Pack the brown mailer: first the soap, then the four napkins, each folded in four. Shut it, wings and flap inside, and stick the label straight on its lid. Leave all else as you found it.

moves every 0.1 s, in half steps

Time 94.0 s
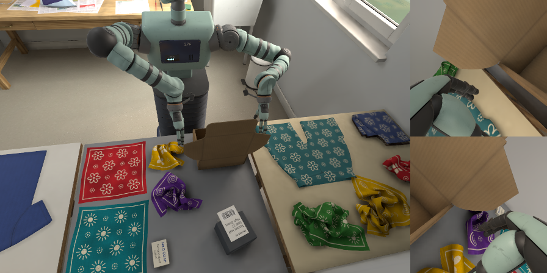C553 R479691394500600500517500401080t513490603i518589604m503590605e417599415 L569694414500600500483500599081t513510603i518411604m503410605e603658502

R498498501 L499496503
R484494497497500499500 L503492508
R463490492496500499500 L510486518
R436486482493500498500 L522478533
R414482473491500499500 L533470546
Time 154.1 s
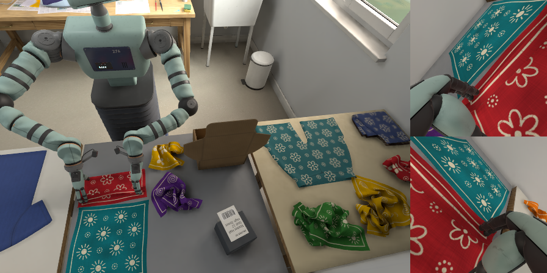C553 R382728341500600500518500402080t512490603i518590604m504591605e315651390 L434728352500600500481500598081t513511603i518412605m503410605e486679426

Ri500499500m500499500
hold
hold
R501496496 L502496495
R502492489e511492496 L504492488
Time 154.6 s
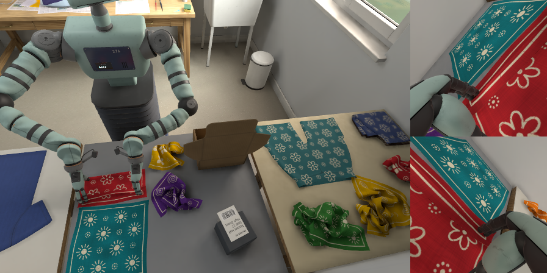C553 R382728341500600500518500402080t512490603i517586605m504590605e315651390 L435728351500600500481500598081t513511603i518412605m503410605e486679425

R504482482 L503482480
R505470477 L503470478
R504456488 L500456489
R500442500 L500442500500500500500e508474487
R497444510 L499444509
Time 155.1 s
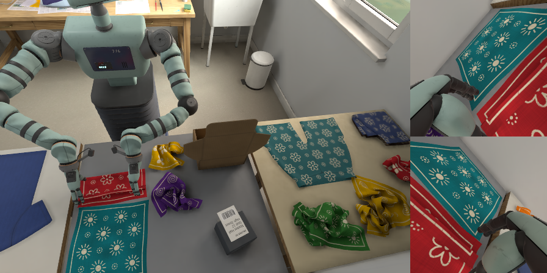C553 R382717337500600500518500402080t512490603i517586605m504590605e316645389 L435717347500600500481500598081t513511603i518412605m503410605e486674422

R498454511 L498454513
R499472509 L499474509
L501490504
hold
hold
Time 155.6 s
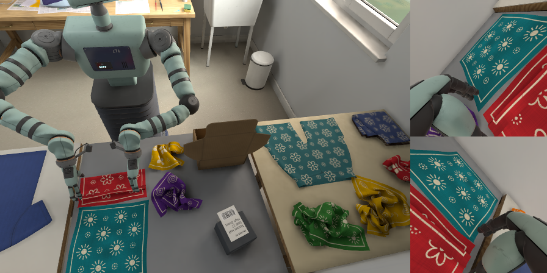C553 R382713338500600500518500402080t512490603i517586605m504590605e314641389 L435713348500600500481500598081t513511603i518412605m503410605e487672422

R500500511t500502501i500499500m500497500 L498500511t500493502i500503501m500503500
R498504520t500508501i500494500m500491500 L497502520t500487502i500509501m500509500
R497508527500498500500t500512501i500491500m500488500 L495508527t500484501i500512501m500512500
R496510531t500512501m500488500 L493510534m500512500
R495510535i500492499m500488500e492504503 L494512536500498500500t500492499m500512500
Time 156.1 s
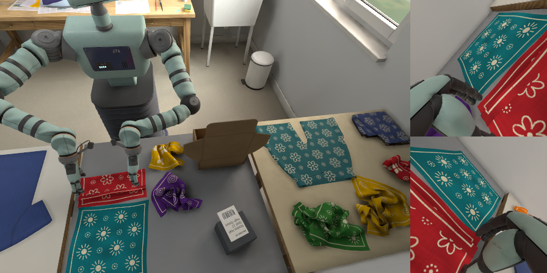C553 R382716344500600500519500402062t512502606i517576606m504577605e312643390 L434715355500600500481500598058t513495605i517425606m503423605e488674424

R495512534t500506499i500490499m500488500e494504502 L493512534t500490500i500505499m500512500
R496512531t500503498i500489500m500488500 L493512530t500486500i500508499m500512500
R498510526500498500500t500506499i501488500m500488500 L495512527t500487500i500509499m500512500
R498510524t500510500i500488500m500488500 L494510525t500490500i500510500m500512500
R497510522t500511500i500495500m500495500 L495510523500498500500t500497500i500512500m500505500
